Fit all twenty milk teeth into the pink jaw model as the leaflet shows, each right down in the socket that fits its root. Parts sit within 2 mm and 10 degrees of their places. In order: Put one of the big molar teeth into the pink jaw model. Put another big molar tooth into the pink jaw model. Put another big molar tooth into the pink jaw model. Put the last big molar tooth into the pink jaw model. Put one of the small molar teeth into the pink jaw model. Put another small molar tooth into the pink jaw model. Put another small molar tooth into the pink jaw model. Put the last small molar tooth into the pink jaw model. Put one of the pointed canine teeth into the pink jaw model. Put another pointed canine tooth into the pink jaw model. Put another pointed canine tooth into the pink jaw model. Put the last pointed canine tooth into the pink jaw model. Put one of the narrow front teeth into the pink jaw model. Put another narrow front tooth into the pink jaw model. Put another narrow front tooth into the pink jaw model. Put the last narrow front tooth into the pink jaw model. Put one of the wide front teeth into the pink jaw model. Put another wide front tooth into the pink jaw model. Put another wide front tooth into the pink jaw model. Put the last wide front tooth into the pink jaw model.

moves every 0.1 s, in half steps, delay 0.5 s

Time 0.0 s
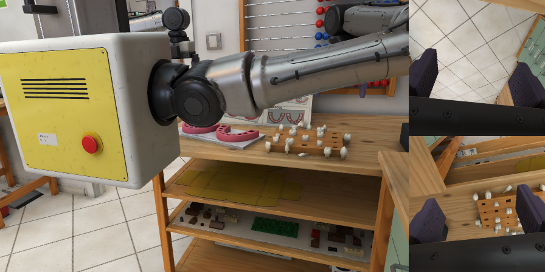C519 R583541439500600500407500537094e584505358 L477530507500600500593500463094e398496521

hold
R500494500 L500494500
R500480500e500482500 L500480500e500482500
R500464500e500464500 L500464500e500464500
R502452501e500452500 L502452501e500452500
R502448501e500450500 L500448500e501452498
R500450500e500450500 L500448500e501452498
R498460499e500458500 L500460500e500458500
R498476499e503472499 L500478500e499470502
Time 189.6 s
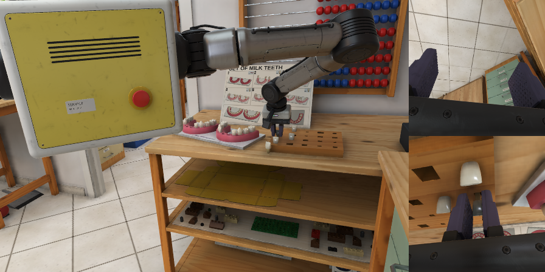C519 R562591512511595528407501536016e587505436 L398515512500600500593500536094e330480469

hold
R500500500500500500510
hold
hold
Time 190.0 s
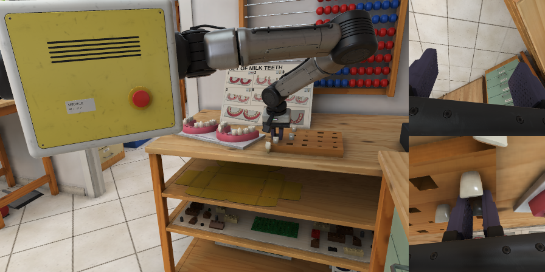C519 R562593512511595528407501536016e587505437 L398515512500600500593500536094e330480469

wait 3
R500488500500502500500
R500468500500504500500
R499452502496518502500
R499446502492538504500e499502494
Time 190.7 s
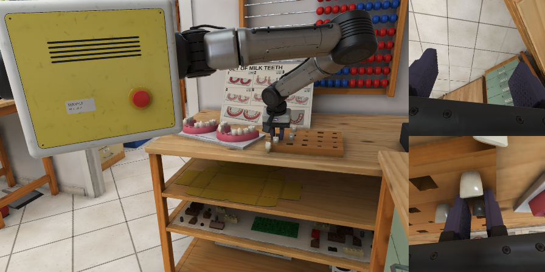C519 R562593512511595528407501536026e587505437 L398515512500600500593500536094e330480469

R497458508490562508500e502514508
R496480509489584509500e502520530
R495496511487598513500e501518546
R495500511489602517500e500516540
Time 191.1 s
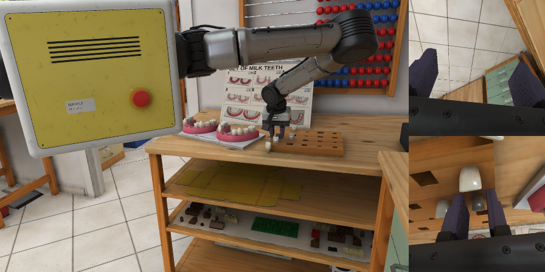C519 R562589512512595527408501538026e587504435 L398515512500600500593500536094e330480469

R496502509492602519500e500514526
R496508507497602519500e499514516
R496518507499592516500e498512513
R497530508502576516500e499510509
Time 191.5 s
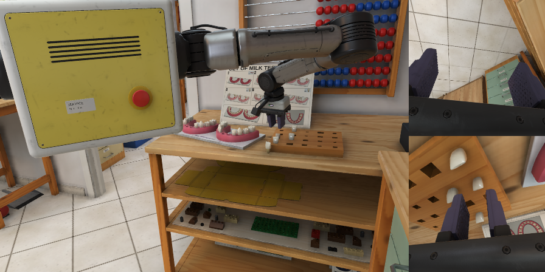C519 R561582513516598513437500578026e587507440 L398515512500600500593500536094e330480469

R498532506502552511500e499506509
R499526502501528506500e499506504
R500516500502510501500
hold
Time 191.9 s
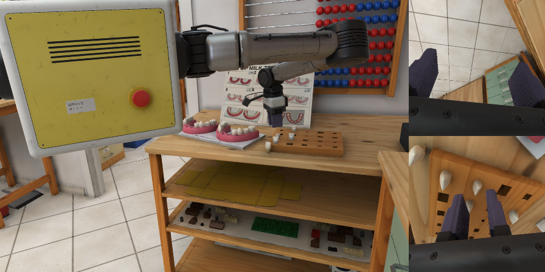C519 R560583515506600500505500600026e587510445 L398515512500600500593500536094e330481469

hold
R500500500500500500500
hold
R500506500500504500500
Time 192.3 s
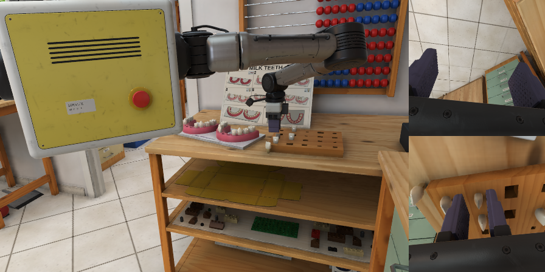C519 R560589516500600500537501593026e587512446 L398515512500600500593500536094e330481469

R502514501498510499500
R502522501498512499500
R502522501500508500500
R500518500
R501512498500502500500
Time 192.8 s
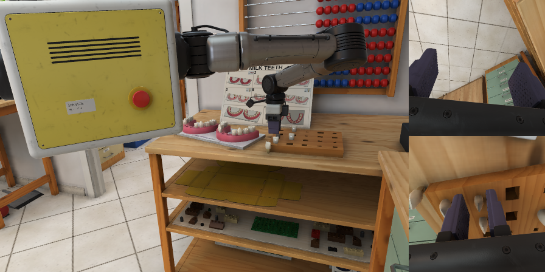C519 R560589516500600500538500593026e587512446 L398515512500600500593500536094e330481469

R500508500
hold
hold
R500500500500500500482
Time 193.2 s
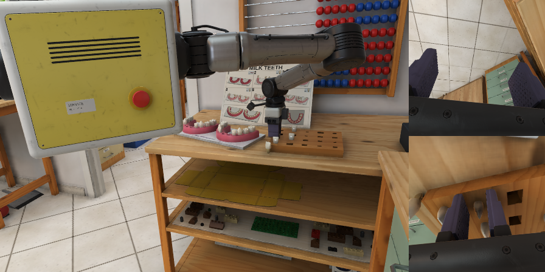C519 R560594517500600500544500590026e587512448 L398515512500600500593500536094e330481469

hold
hold
hold
hold
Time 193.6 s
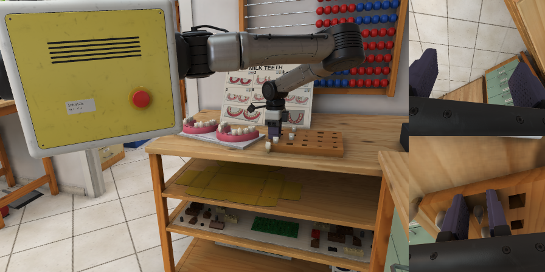C519 R560595517500600500544500590026e587512449 L398515512500600500593500536094e330481469

hold
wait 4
R500500500500500500495
hold
hold
